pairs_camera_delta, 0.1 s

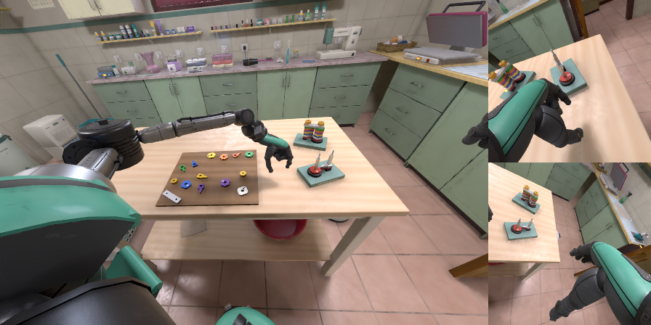R 299 -1 195, 8 75 65, 56 -58 60, 96, tips 15 -12 123, 21 106 124, 4 106 125, -13 107 122, -28 104 102. L 127 17 588, 14 89 44, -96 23 -14, 31, tips 15 -15 125, 15 -79 125, 7 -44 74, -10 -40 66, -22 -39 59. Base. Head 34 34. Camera 1294, -8 -75 -65

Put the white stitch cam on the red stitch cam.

R: position x=+0 y=+0 z=+0 thumb thumb_x=+0 thumb_y=+0 thumb_z=+0 | L: position x=-23 y=+10 z=+1 rotation rx=+0.7 ry=+11.7 rz=+10.2 grip=-1 thumb thumb_x=+0 thumb_y=+0 thumb_z=-1 index index_x=+0 index_y=+0 index_z=+0 middle middle_x=+0 middle_y=+0 middle_z=+0 ring ring_x=+0 ring_y=+0 ring_z=+0 little little_x=+0 little_y=+0 little_z=-1 | base forward=+0 left=+0 turn_left=+0.0
